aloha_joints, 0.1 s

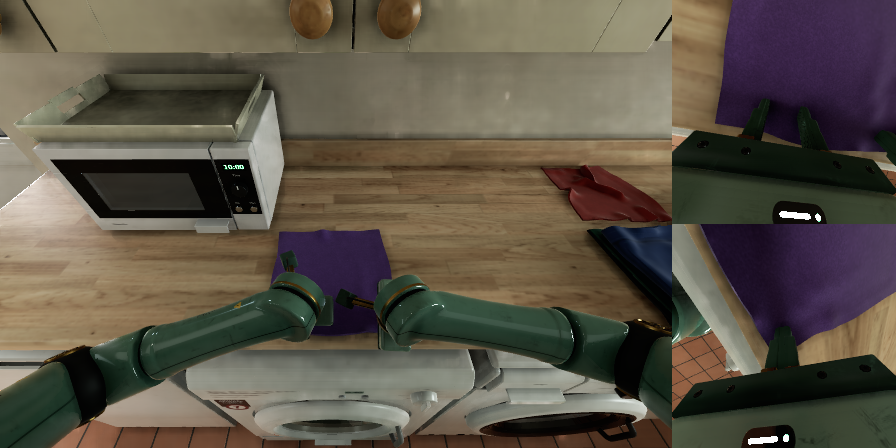R joints 46 31 -78 121 63 -114 31, 378 -96 928, 40 0 -92, 92 -4 40, 0. L joints 38 22 -69 116 60 -123 115, 386 61 927, 41 0 -91, 1 -100 0, 40. Torso joints 425. Base. Head 0 46. Camera 119 0 1464, 70 0 -72, 0 -100 0
[0.659, 0.382, -1.203, 2.026, 1.044, -2.140, 2.013, 0.37, 0.809, 0.546, -1.366, 2.110, 1.102, -1.997, 0.535, 0.00, 0.425, 0.000, 0.000, 0.000, 0.001, 0.799]

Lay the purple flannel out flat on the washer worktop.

[0.652, 0.382, -1.207, 2.015, 1.049, -2.128, 2.008, 0.37, 0.808, 0.546, -1.366, 2.106, 1.117, -1.995, 0.533, 0.00, 0.424, 0.000, 0.000, 0.000, 0.001, 0.800]
